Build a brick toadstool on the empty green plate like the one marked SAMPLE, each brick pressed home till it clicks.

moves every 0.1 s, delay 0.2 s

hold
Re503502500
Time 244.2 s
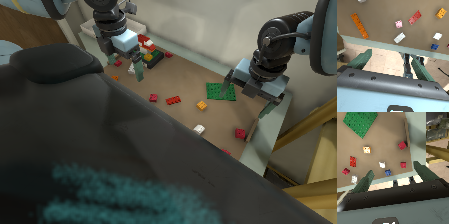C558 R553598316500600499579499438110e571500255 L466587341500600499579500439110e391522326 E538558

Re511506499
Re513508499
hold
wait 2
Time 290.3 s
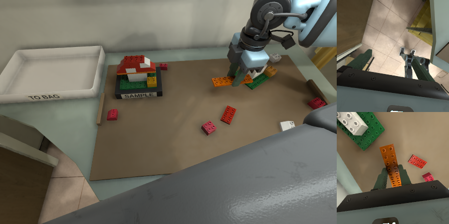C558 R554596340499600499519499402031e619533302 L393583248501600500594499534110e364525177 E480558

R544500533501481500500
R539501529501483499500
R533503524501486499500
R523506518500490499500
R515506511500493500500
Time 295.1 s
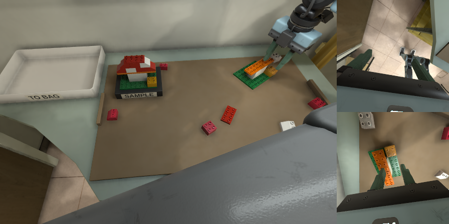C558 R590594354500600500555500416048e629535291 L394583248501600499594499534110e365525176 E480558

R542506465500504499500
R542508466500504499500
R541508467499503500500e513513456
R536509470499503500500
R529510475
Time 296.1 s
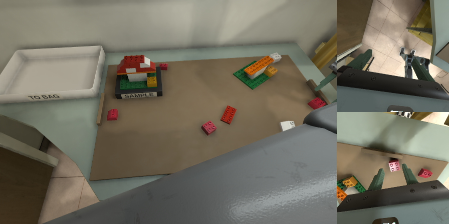C558 R624601325500600500546500411050e645545252 L393583248501600500594499534110e365525176 E480558

R498504499
R496509497
R497514498
R499516499
R500516500e500502500
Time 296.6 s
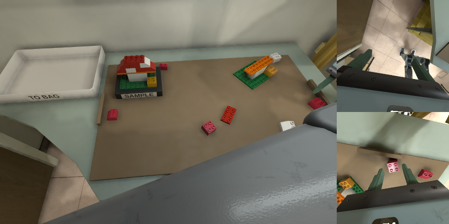C558 R623604324500600500546500411050e645545251 L393583248501600499594499534110e365525176 E480558

R500513500e500502500
R500507500e500501500
Re500500500
R500501500
R500500500500500500460
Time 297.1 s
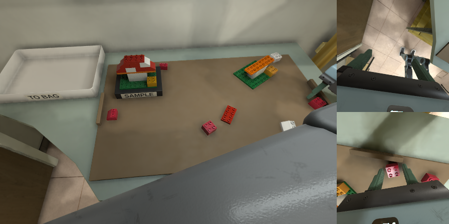C558 R623610324500600500546500411050e645545251 L394582248501600500594499534110e365525176 E480558

R500500500500500500460
R500500500500500500460
R500500500500500500468
R500499500
R499491501
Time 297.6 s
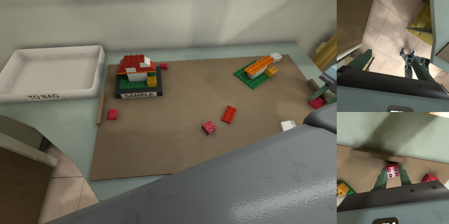C558 R623610324500600500546500411031e645545251 L394582248501600499594499534110e365525176 E480558

R497482503500499500500
R491474509500498500500
R483470517500498500500
R473474527499497500500
R465480534499497500500
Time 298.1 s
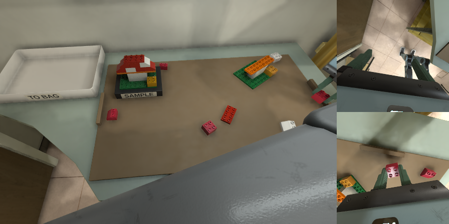C558 R621601327500600500548501412031e645544253 L394582248501600500594499534110e365525176 E480558

R461487538500496499500
R460492540501496500500
R460495540501497500500e478488548
R461497539500497500500e474487546
R465499535500497500500e474489540
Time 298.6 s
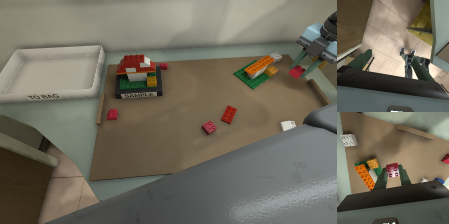C558 R602593346500600500553500415031e638539276 L394583248501600499594499534110e365525176 E480558

R471502529501497500500e477493532
R479503521501498500500e483496521
R487505513e488498514
R494504506
hold
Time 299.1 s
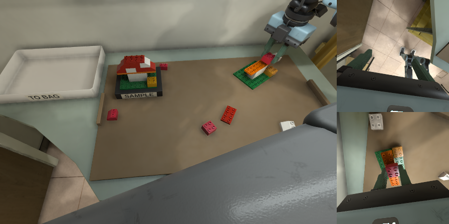C558 R586594362501600500557500418031e626534295 L394583248501600499594499534110e365525176 E480558

hold
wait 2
R500502501
R501504501
R500506501
R500506500
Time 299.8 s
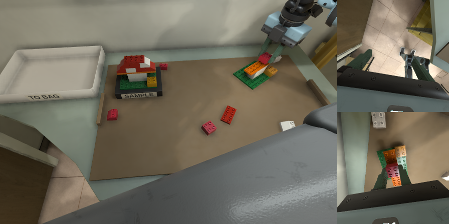C558 R585595363501600500557500418031e624534297 L393583248501600499594499534110e365525176 E480558

R500503501
R501500501
R499500501
R498500499
R499500498
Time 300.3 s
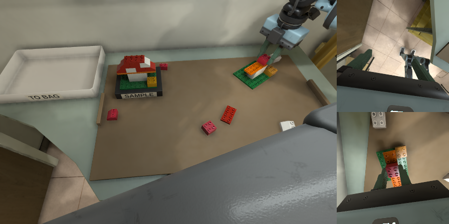C558 R586597363500600500557500418031e624535297 L394583248501600500594499534110e365525177 E480558

R501500498
R503500499
R503501501
R501501502
R499502501
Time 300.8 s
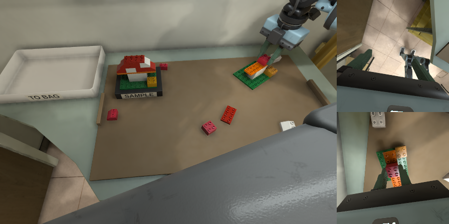C558 R586597362501600500557500418031e624535297 L394583248501600499594499534110e365525176 E480558

R498507500
R498512500
R499513500
hold
R499505500
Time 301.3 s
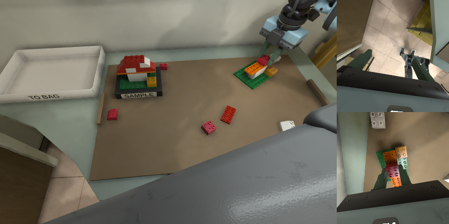C558 R586598363501600500557500418031e624535297 L393583248501600500594499534110e364525177 E480558

R499498500
R498496500
hold
hold
hold
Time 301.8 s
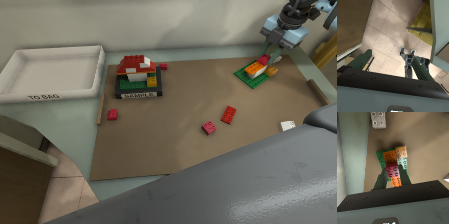C558 R586597363501600500557500418030e624535297 L393583248501600499594499534110e364525176 E480558

hold
R500502500
R500504500500500500512
hold
hold
hold
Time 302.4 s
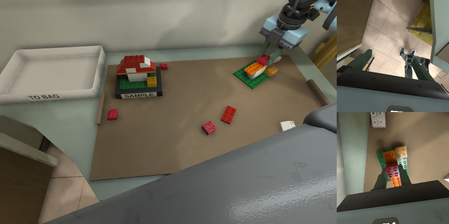C558 R585598363501600500557500418033e624535297 L393583248501600500594499534110e365525176 E480558

R500499500
R499491500500498500500
R496482500500496500500
R485477501500493500500
R471476503500489500508
R457483504500486500500e479489518
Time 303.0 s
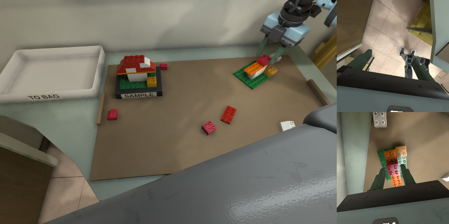C558 R585594363501600500559500419042e624534297 L393583248501600499594499534110e364525176 E480558

R448493504500484500500e473490522
R444501505500484500500e468493525
R443506505499484500500
R443507505500484500500
R443508504500483500500
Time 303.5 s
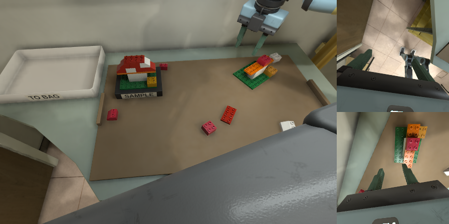C558 R562587365501600500578500437050e612530307 L394583248501600499594499534110e365525176 E480558

R443509504500483501500
R443509505500484501500
R444509505500484500500e454501515
R444509505501484500500e451501513
R445510504501484500500
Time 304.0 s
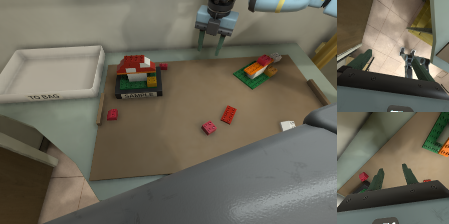C558 R532592368500600500593500463050e590531319 L393583248501600499594499534110e365525176 E480558

R446511504500484500500
R452512504500486500500
R460512504500489501500
R473512503501492501500
R484510501501494500500
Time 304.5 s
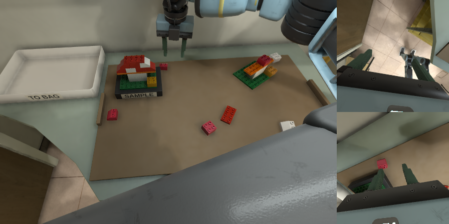C558 R503597370501600499600499492050e563534323 L394583248501600499594499534110e365525176 E480558

R494506501
R498502500500499500500
hold
hold
R502512501500504500500
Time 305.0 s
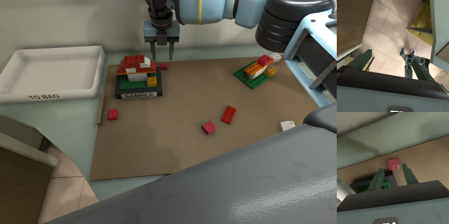C558 R494602371500600500600500502050e553537323 L393583248501600499594499534110e365525176 E480558

R503523502500507500500
R502523502500505500500
R500515501
R500507500
R500503500
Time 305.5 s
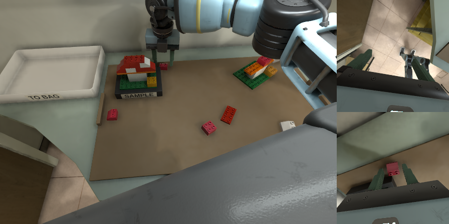C558 R495609372500600500600500495050e553541323 L393583248501600499594499534110e364525176 E480558

hold
R500500500500500500460
R500500500500500500460
R500500500500500500460
R500500500500500500466
hold
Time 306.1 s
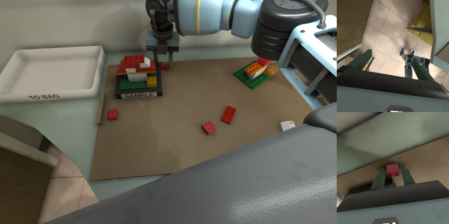C558 R495610372500600500600500495034e553542323 L393583248501600499594499534110e365525176 E480558

hold
R501495500500501500500
R502486500500503500500
R508477500500505500500
R519471499500508500500
R532471499500511500500
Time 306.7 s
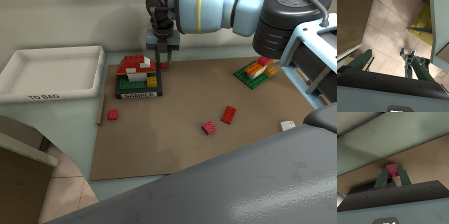C558 R495608372500600500600500493030e554541323 L393583248501600499594499534110e365525176 E480558

R545475499500513500500e546482498
R553481498499514500500e550484495
R555486498499514501500
R556490499499513500500
R557493499500513500500
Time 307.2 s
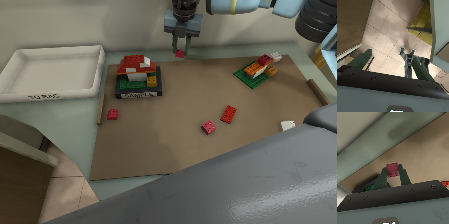C558 R514594371500600501596500473030e573532323 L394583248501600500594499534110e365525176 E480558

R557493498500514500500
R557493498499514500500
R557493499499514500500
R557494499500514499500
R557494498500514499500e533498479 Le500501500
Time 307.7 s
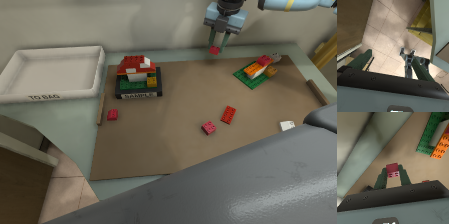C558 R544590370500600500586500449030e598531315 L393583248501600500594499534110e364525177 E480558

R557494498500514500500e531498478
R557496498500514500500
R557499499500513500500
R551505499500513500500
R541512499500511500500
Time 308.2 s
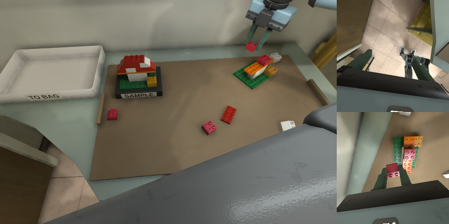C558 R575587369500600500570500429030e616531304 L394583248501600500594499534110e365525176 E480558

R526517499500508499500
R511518500
R502514500
hold
hold
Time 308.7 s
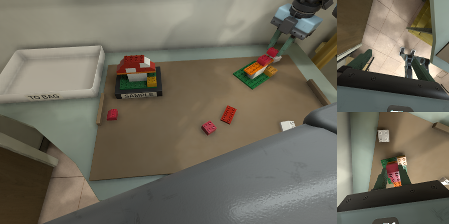C558 R593593368500600500557500418030e623534297 L393583248501600500594499534110e364525176 E480558

hold
hold
R497502499
R495504498
R496506498
R498506499
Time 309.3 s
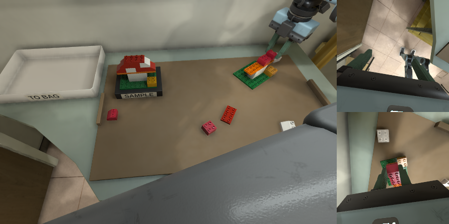C558 R593595368500600500557500418030e623535297 L394583248501600499594499534110e365525176 E480558

R499504501
R499501501
R500500500
R500500499
R500501499
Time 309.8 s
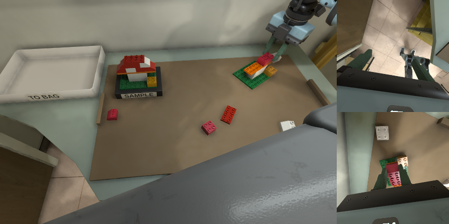C558 R592597367500600500557500418030e623535298 L393583248501600500594499534110e365525177 E480558

R500502500
R500506500
R500510500
R500511500
hold
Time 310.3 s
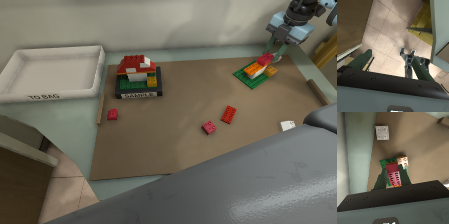C558 R592597367500600501557500418030e623535298 L394583248501600500594499534110e365525177 E480558

R500504500
R500498500
R500497500
hold
R500498500
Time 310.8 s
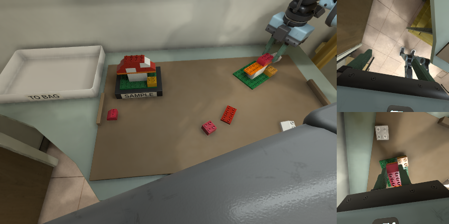C558 R592597367500600500557500418030e623536297 L394583248501600499594499534110e365525176 E480558

hold
hold
hold
R499501500
R500503500500500500512
R500503500
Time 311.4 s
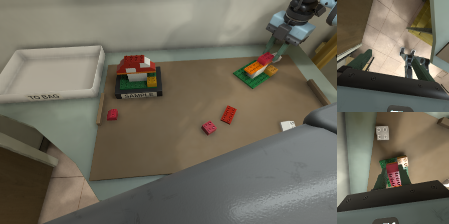C558 R592597367500600500557500418030e623535297 L393583248501600499594499534110e365525176 E480558

hold
hold
R500499500
R501492500
R503483502500502500500e500493501
R512479510500504500500e497491504
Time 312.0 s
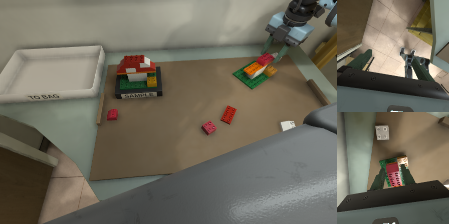C558 R592597367500600500557500418042e623536298 L394583248501600499594499534110e365525176 E480558

R522482519500505500508e492493508
R531494528500506500500e486497513
R535507531500507500500
R529520525500507500500
R519528517500505500500
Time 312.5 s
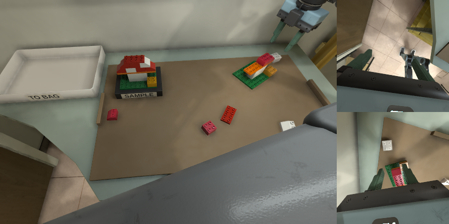C558 R600590375500600500551500414050e620533301 L393583248501600500594499534110e365525177 E480558

R509526509500504500500
R504519504
R501510501
hold
R500500500500501500500
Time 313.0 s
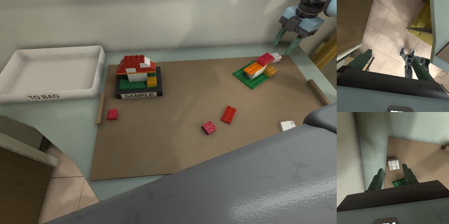C558 R610601383500600499543500410050e613537307 L394583248501600499594499534110e365525176 E480558

R500500500
hold
hold
hold
R500512498500501500500
R500522497500503500500
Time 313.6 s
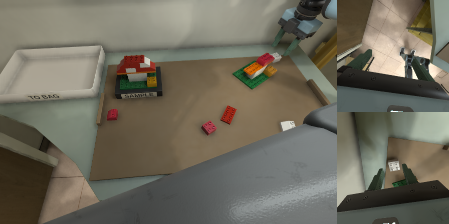C558 R610602383500600500542500409050e613537307 L394583248501600499594499534110e365525176 E480558

R501522498
R500515499
R500508500
hold
hold
